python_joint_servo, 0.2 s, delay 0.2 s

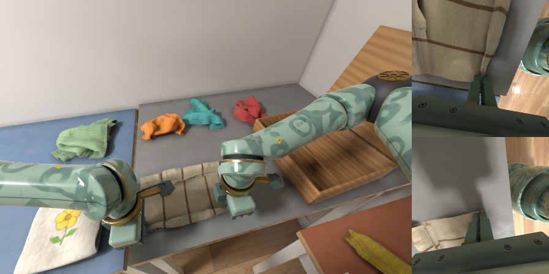R joints 103 37 -108 136 -131 92 164, 348 -125 13, 0 1 -100, -100 2 0, 4. L joints 100 32 -104 133 107 -96 40, 350 100 13, -1 0 -100, -100 2 1, 5. Torso joints 222. Base. Head -14 46. Camera 196 -20 456, 68 -17 -72, -25 -97 0
right.servo_j([1.800, 0.646, -1.880, 2.367, -2.281, 1.609, 2.858])
right.gripper.move(0.004)
left.servo_j([1.752, 0.558, -1.821, 2.313, 1.860, -1.673, 0.696])
left.gripper.move(0.005)
torso.move(0.222)
base.move(0.000, 0.000, 0.000)
head.move(-0.251, 0.798)

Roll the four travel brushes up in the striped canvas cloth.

right.servo_j([1.799, 0.649, -1.881, 2.355, -2.278, 1.604, 2.846])
right.gripper.move(0.000)
left.servo_j([1.749, 0.560, -1.820, 2.302, 1.859, -1.672, 0.683])
left.gripper.move(0.000)
head.move(-0.248, 0.799)
